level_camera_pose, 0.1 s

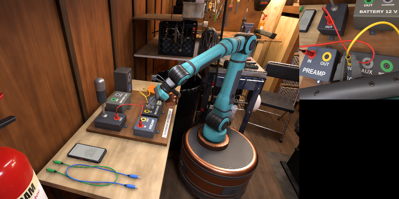R 4 493 776, -66 75 -8, -12 0 99, 11. Camera 596, 1 51 86, 100 -2 0
R501623444434575492488500599011

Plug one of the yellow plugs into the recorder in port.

R501625444434575492488500599000
